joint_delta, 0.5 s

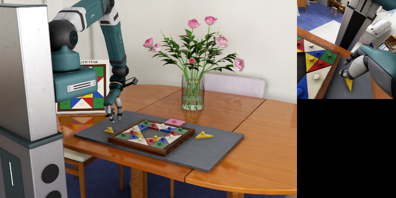R joints -24 66 92 61 -154, 403 122 783, 2 -28 -96, -100 -6 -1, 11, tips 15 28 124, 15 65 125, 6 44 74. Torso joints 703. Base. Camera -628 -1034 1338, 70 65 -29, 68 -73 -1

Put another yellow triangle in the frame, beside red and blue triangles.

R430543448513499501t500500500i500500500m500500499 B500500500
